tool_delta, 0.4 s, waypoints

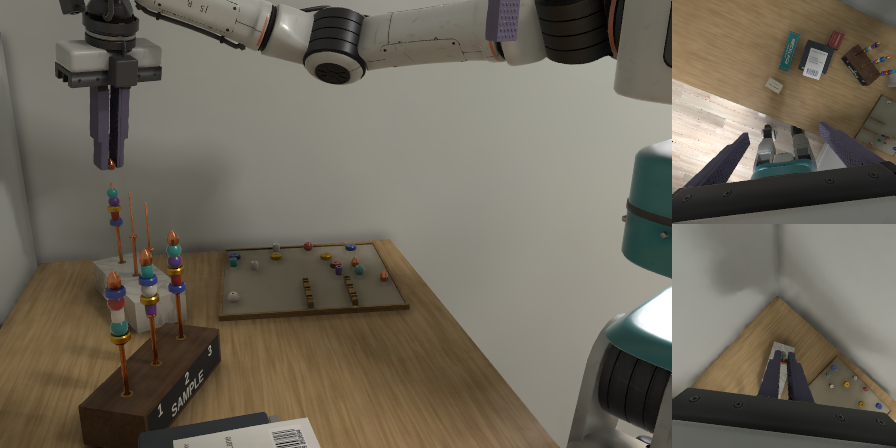R -326 211 917, -18 97 18, 70 0 71, 12. L 162 13 422, 0 100 0, -66 0 75, 128. Base. Camera 416, 0 32 95, 100 0 0

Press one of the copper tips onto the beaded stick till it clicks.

R499499509500500500488 B500500500
